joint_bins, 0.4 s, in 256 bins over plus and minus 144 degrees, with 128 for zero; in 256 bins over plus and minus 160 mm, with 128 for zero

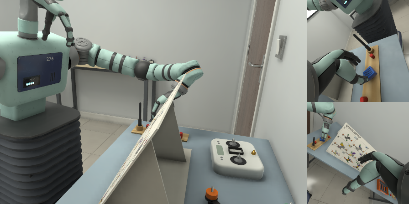R joints 147 74 -78 127 -105 112 -131, 358 -113 357, -8 0 -100, 100 0 -8, 81, tips 13 -10 103, 18 89 104, 3 90 105. L joints 76 41 -40 63 152 -134 -42, 560 172 71, 0 0 -100, 64 77 0, 45, tips 13 -11 105, 20 -68 105, 5 -69 105. Torso joints 166. Base. Camera 876 -566 402, -42 85 -32, 89 45 4

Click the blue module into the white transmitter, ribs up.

128 128 128 128 128 128 128 255 128 128 128 128 128 128 128 128 128 124 126 131 127 123 129 126 145 128 128 128 128 128 128 128 128 128 128 128 128 128
